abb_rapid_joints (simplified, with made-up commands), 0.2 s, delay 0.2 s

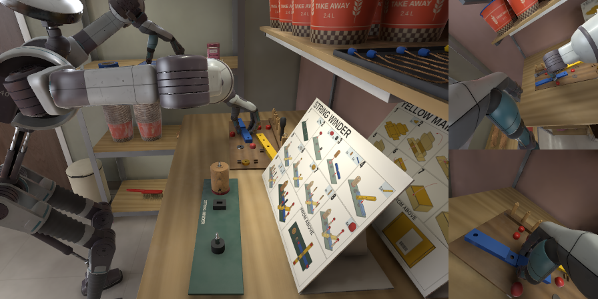R joints -50 134 70 111 54 -73 91, 778 -182 929, 1 0 -100, 95 -30 1, 24, tips 21 35 153, 30 78 155, 6 80 154. L joints 147 38 -82 135 86 -97 96, 509 15 1203, 0 0 -100, -100 0 0, 119, tips 21 14 152, 30 -130 154, 6 -130 154. Torso joints 402. Camera 270 -1134 1406, 35 81 -47, 91 -41 -2
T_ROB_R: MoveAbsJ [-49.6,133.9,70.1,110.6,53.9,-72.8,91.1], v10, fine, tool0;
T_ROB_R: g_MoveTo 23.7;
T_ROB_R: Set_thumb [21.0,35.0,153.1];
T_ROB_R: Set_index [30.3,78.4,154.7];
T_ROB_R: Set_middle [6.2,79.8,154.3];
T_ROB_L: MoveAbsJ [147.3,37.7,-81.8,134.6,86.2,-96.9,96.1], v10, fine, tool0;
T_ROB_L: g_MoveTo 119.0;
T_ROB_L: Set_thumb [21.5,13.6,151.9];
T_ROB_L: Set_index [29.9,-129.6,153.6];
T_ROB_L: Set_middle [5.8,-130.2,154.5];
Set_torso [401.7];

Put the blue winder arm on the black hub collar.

T_ROB_R: MoveAbsJ [-47.1,131.9,70.3,111.9,55.9,-73.7,89.7], v100, fine, tool0;
T_ROB_R: g_MoveTo 9.1;
T_ROB_R: Set_thumb [25.4,70.1,140.2];
T_ROB_R: Set_index [29.3,54.5,145.6];
T_ROB_R: Set_middle [6.5,68.7,149.5];
T_ROB_L: MoveAbsJ [147.3,37.7,-81.8,134.6,86.2,-97.0,96.1], v10, fine, tool0;
